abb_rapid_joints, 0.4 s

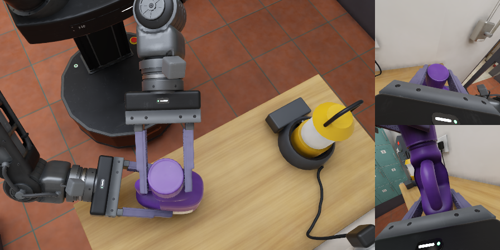R joints 1 51 -19 87 -87 -62 40, 699 -88 68, 52 82 -25, 84 -54 0, 73. L joints -21 35 6 96 54 -12 -73, 709 -89 216, 80 -41 -43, -46 -89 -1, 57. Torso joints 535. Camera 793 -115 687, -30 20 -93, 49 87 3
T_ROB_R: MoveAbsJ [0.6,51.0,-18.8,86.6,-86.7,-62.2,40.3], vmax, fine, tool0;
T_ROB_R: g_MoveTo 73.3;
T_ROB_L: MoveAbsJ [-21.1,34.7,5.8,95.6,54.3,-11.9,-73.3], vmax, fine, tool0;
T_ROB_L: g_MoveTo 56.6;
Set_torso [535.3];

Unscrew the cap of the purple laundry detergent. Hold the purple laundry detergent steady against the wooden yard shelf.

T_ROB_R: MoveAbsJ [0.2,51.0,-18.9,86.6,-86.9,-61.5,40.6], vmax, fine, tool0;
T_ROB_R: g_MoveTo 63.3;
T_ROB_L: MoveAbsJ [-35.7,43.4,1.9,87.4,80.2,-43.3,-77.1], vmax, fine, tool0;
T_ROB_L: g_MoveTo 46.8;
